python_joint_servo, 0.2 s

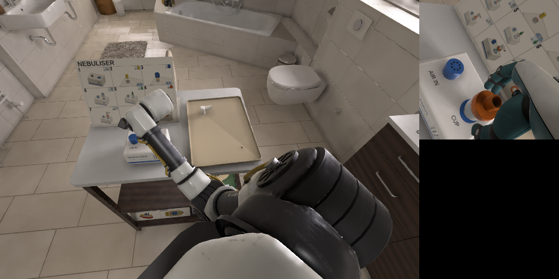R joints 21 2 101 -4 -86 8, 530 -258 143, -1 -1 -100, 99 -16 0, 57, tips 15 11 124, 23 83 125, 7 82 125, -10 40 66, -21 39 59. Torso joints 455. Base. Head -47 52. Camera 43 -58 701, 42 -45 -79, -73 -68 0
arm.servo_j([0.362, 0.031, 1.767, -0.076, -1.494, 0.138])
arm.gripper.move(0.057)
arm.move_thumb(0.015, 0.011, 0.124)
arm.move_index(0.023, 0.083, 0.125)
arm.move_middle(0.007, 0.082, 0.125)
arm.move_ring(-0.010, 0.040, 0.066)
arm.move_little(-0.021, 0.039, 0.059)
torso.move(0.455)
base.move(0.000, 0.000, 0.000)
head.move(-0.820, 0.906)

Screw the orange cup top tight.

arm.servo_j([0.376, 0.211, 1.778, 0.404, -1.521, -0.238])
arm.move_thumb(0.015, 0.010, 0.124)
arm.move_little(-0.021, 0.040, 0.060)
